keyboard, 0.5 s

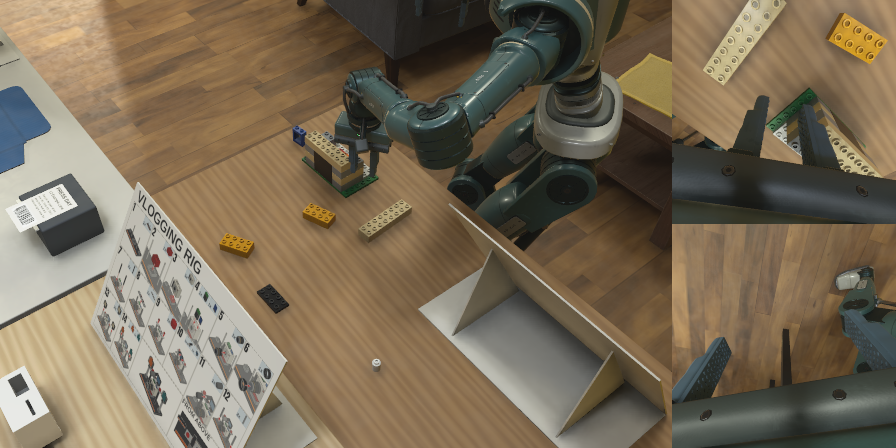R 271 1061 1733, 0 100 0, 89 0 -45, 110. L 52 1035 1114, 0 100 0, -95 0 32, 30. Base. Camera 1144, 0 73 68, 100 0 0

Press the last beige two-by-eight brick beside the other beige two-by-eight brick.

L> d40 f27 s49 e26
